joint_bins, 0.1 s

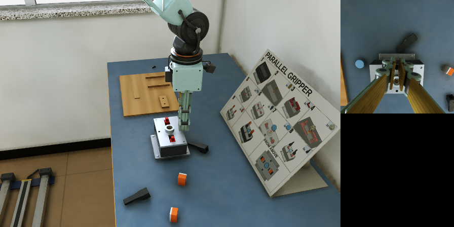R joints -15 42 94 1 43 24, 828 221 96, 1 1 -100, -15 -99 -1, 7. Torso joints 22. Camera 628 -513 710, 16 78 -60, 98 -20 1

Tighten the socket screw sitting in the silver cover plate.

129 128 128 130 128 158 0 128
